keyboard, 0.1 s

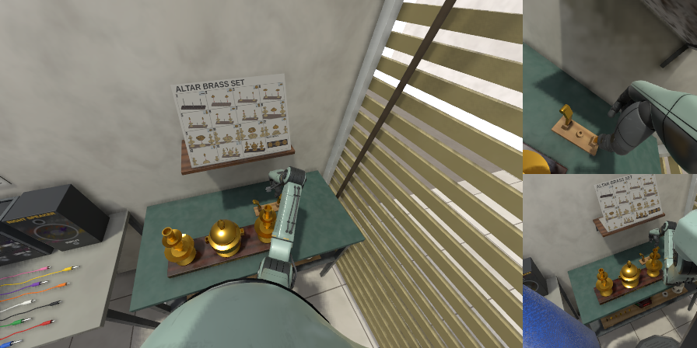R 67 742 592, -2 100 2, -29 -2 96, 25, tips 20 25 149, 20 87 150, 8 52 89, -13 48 80. Base. Head -12 46. Camera 936, 0 72 69, 100 0 0

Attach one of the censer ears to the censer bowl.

> d10 f12 w8
